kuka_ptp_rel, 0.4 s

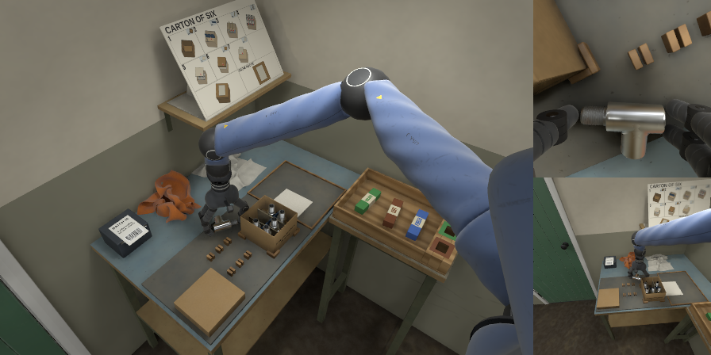R joints 95 24 -122 77 -62 11 69, 897 -187 35, 0 0 -100, 25 97 0, 96, tips 0 -60 176, 15 58 178, -15 58 178. Torso joints 754. Base. Camera 147 194 988, 60 -45 -67, -60 -80 0

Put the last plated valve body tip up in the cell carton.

PTP_REL {A1 2.29, A2 0.17, A3 -0.64, A4 1.58, A5 -0.32, A6 0.80, A7 -7.32}
GRIP(96.1)
